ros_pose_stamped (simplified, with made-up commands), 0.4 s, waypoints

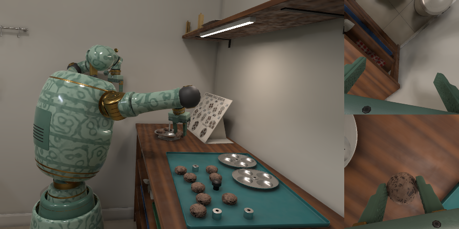R 502 -277 89, 24 4 -97, 20 -98 1, 46. L 445 262 241, 0 0 -100, 0 100 0, 110. Base. Camera -511 -1144 450, 72 67 -19, 69 -72 6
right_pose: {position: {x: 0.5021, y: -0.2771, z: 0.0889}, orientation: {x: -0.987, y: -0.101, z: -0.123, w: 0.007}}
right_gripper: {position: 0.0462}
left_pose: {position: {x: 0.4451, y: 0.2624, z: 0.2407}, orientation: {x: 0.001, y: -1.000, z: -0.001, w: 0.000}}
left_gripper: {position: 0.1100}
base: {forward: 0.0000, left: 0.0000, turn_left: 0.000}

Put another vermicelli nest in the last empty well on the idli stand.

right_pose: {position: {x: 0.5413, y: -0.1748, z: 0.0930}, orientation: {x: -0.986, y: -0.111, z: -0.126, w: 0.012}}
right_gripper: {position: 0.0425}
left_pose: {position: {x: 0.4451, y: 0.2624, z: 0.2406}, orientation: {x: 0.000, y: -1.000, z: 0.000, w: 0.000}}
base: {forward: 0.0000, left: 0.0001, turn_left: 0.000}
